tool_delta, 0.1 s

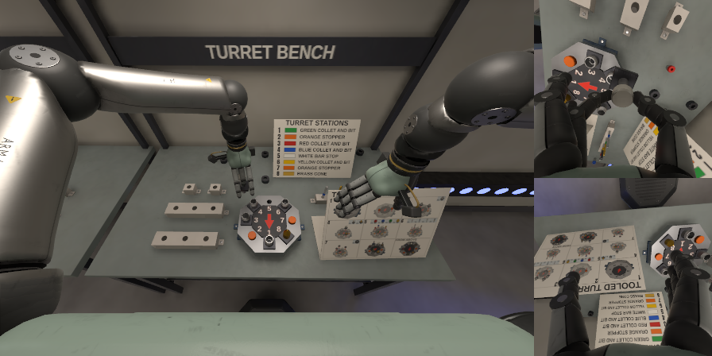R 263 398 240, 0 100 0, -100 0 0, 126, tips 0 -75 145, 23 74 147, 0 74 147, -23 74 147. L -94 508 430, -1 100 -1, -25 0 97, 24, tips 0 21 144, 23 -78 145, 0 -21 146, -23 -79 145. Base. Head 0 50. Camera 752, 0 77 64, 100 0 0

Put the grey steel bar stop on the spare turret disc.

R500500500i500500500m500500500r500500500 L448489506500499500485t500469483i500500500m500546470r500500500 B500500500 E500500
